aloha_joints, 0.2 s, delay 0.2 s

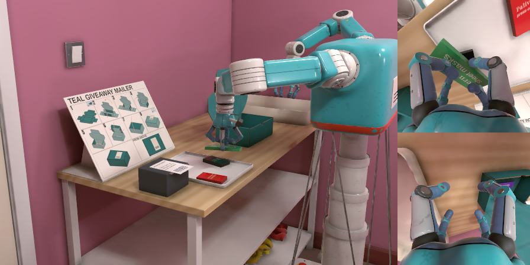R joints 106 83 -111 128 104 -50 13, 373 -258 163, 6 27 -96, 73 65 23, 70, tips 0 -41 123, 41 0 123, 0 42 123, -41 0 123. L joints 58 80 -69 122 82 -76 -17, 372 346 74, 0 1 -100, -29 96 1, 50, tips 0 21 120, 19 0 91, 0 -42 128, -20 0 91. Torso joints 437. Base. Camera -304 1642 535, 50 -82 -27, -86 -52 0
[1.011, 1.395, -1.197, 2.126, 1.433, -1.333, -0.303, 0.40, 0.000, 0.021, 0.120, 0.019, 0.000, 0.091, 0.000, -0.042, 0.128, -0.020, 0.000, 0.091, 1.842, 1.447, -1.932, 2.239, 1.823, -0.876, 0.231, 0.55, 0.000, -0.041, 0.123, 0.041, 0.000, 0.123, 0.000, 0.042, 0.123, -0.041, 0.000, 0.123, 0.437, 0.000, 0.000, 0.000]

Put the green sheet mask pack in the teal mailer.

[1.103, 1.221, -1.185, 2.116, 1.439, -1.445, 0.150, 0.28, 0.000, 0.007, 0.113, 0.020, 0.000, 0.091, 0.000, -0.018, 0.123, -0.020, 0.000, 0.091, 1.841, 1.447, -1.932, 2.238, 1.824, -0.877, 0.230, 0.56, 0.000, -0.041, 0.123, 0.042, 0.000, 0.123, 0.000, 0.042, 0.123, -0.041, 0.000, 0.123, 0.437, 0.000, 0.000, 0.001]
